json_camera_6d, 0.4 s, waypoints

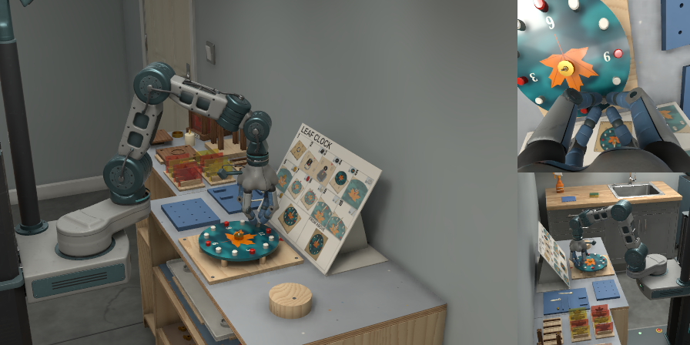R -3 121 1852, 0 93 38, 58 -31 76, 17, tips 0 -17 158, 19 0 158, 0 19 158, -19 0 158. Base. Camera 871, 0 -93 -38
{"arm": {"position": [-0.003, 0.121, 1.852], "rotation": [-0.818, -0.219, 0.532, 0.575, -0.308, 0.758], "gripper": 0.017, "thumb": [0.000, -0.017, 0.158], "index": [0.019, 0.000, 0.158], "middle": [0.000, 0.019, 0.158], "ring": [-0.019, 0.000, 0.158]}, "base": [0.000, 0.000, 0.000]}

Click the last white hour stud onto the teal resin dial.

{"arm": {"position": [-0.003, 0.128, 1.855], "rotation": [-0.818, -0.218, 0.533, 0.576, -0.308, 0.757], "gripper": 0.013, "thumb": [0.000, -0.016, 0.158], "index": [0.016, 0.000, 0.158], "middle": [0.000, 0.016, 0.158], "ring": [-0.016, 0.000, 0.158]}, "base": [0.000, 0.000, 0.000]}
